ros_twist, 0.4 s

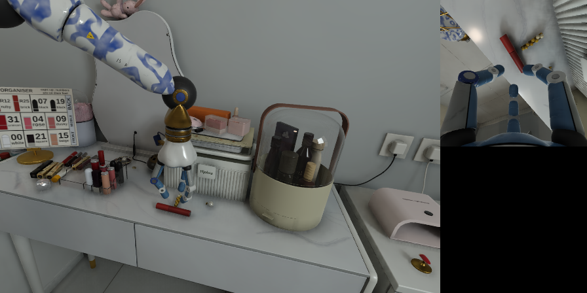R 610 -173 75, -1 0 -100, 89 -46 -1, 38, tips 0 -27 147, 23 13 147, -24 14 147. Base. Camera 337 -591 419, 65 66 -39, 74 -67 9

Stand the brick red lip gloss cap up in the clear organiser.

twist: {linear: {x: 0.001, y: -0.001, z: -0.018}, angular: {x: 0.00, y: 0.00, z: 0.00}}
gripper: {position: 0.038}
thumb: {thumb_x: 0.000, thumb_y: 0.000, thumb_z: 0.000}
index: {index_x: 0.000, index_y: 0.000, index_z: 0.000}
middle: {middle_x: 0.000, middle_y: 0.000, middle_z: 0.000}
cmd_vel: {linear: {x: 0.000, y: 0.000}, angular: {z: 0.000}}
